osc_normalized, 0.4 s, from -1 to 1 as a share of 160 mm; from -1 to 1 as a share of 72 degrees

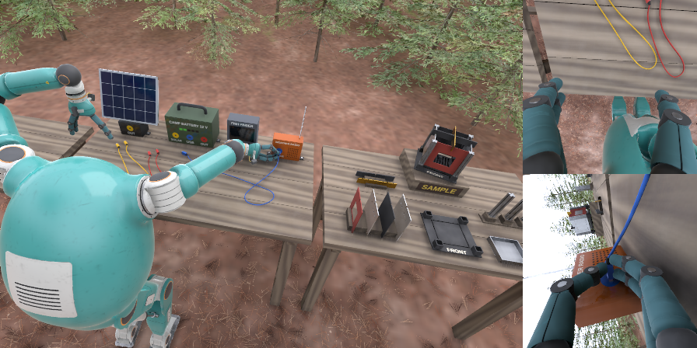R 652 -537 49, 20 -97 -16, 7 17 -98, 2, tips 0 -11 144, 12 7 147, -12 11 146. L 358 184 250, 0 0 -100, 0 -100 0, 126, tips 0 75 145, 12 -74 147, -12 -74 147. Base. Camera -468 -558 950, 73 6 -68, 15 -99 8

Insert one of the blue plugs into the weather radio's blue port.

[0.044, -0.003, 0.000, 0.000, 0.000, 0.000, 1.00, 0.000, 0.016, -0.019, 0.000, -0.019, -0.016, 0.000, -0.013, -0.013, 0.000, 0.000, 0.000, 0.000, 0.000, 0.000, -1.00, 0.000, 0.000, 0.000, 0.000, 0.000, 0.000, 0.000, 0.000, 0.000, -0.002, 0.000, -0.001]
